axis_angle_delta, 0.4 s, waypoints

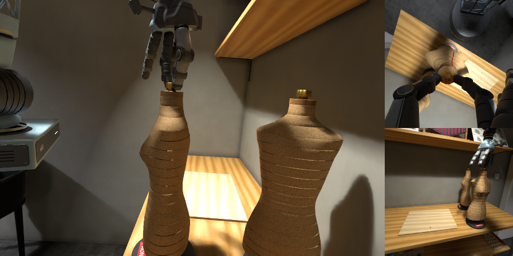R 482 -258 472, -1 0 -100, -7 100 0, 27, tips 0 -30 176, 30 124 157, 0 20 178, -30 124 157. Camera 329 -735 449, 40 90 -17, 92 -40 7

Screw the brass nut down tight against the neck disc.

position: 0.0 0.0 0.0; rotation: -0.19 0.13 0.97 0.2; gripper: 0.6; thumb: 0.0 2.8 -1.0; index: 0.0 -1.1 0.9; middle: 0.0 -3.6 -2.0; ring: 0.0 -1.0 0.8
